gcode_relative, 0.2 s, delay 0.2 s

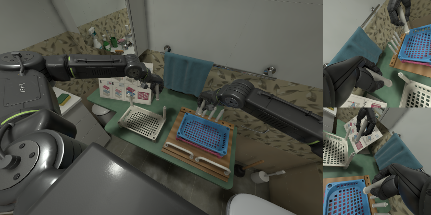R 517 33 270, 0 0 -100, 68 73 0, 10, tips 12 28 104, 20 49 105, 5 51 105, -9 36 47, -18 35 43. L 503 270 273, 1 0 -100, -87 49 -1, 10, tips 13 -27 104, 20 -50 105, 5 -50 105, -9 -36 47, -18 -35 43. Base. Head 28 52. Camera 121 37 707, 54 29 -79, 48 -88 0

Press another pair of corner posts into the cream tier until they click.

T1 G91 G1 X-30.2 Y32.7 Z0.3 A-0.1 B-0.5 C3.7 S0.0
T1 M100 (thumb) 1.0 7.5 -3.9
T1 M100 (index) -0.6 -4.3 -1.3
T1 M100 (middle) -0.4 -3.0 -2.0
T2 G91 G1 X-31.4 Y35.7 Z-0.4 A-0.5 B0.0 C-3.5 S0.0
T2 M100 (middle) 0.3 1.2 -0.2
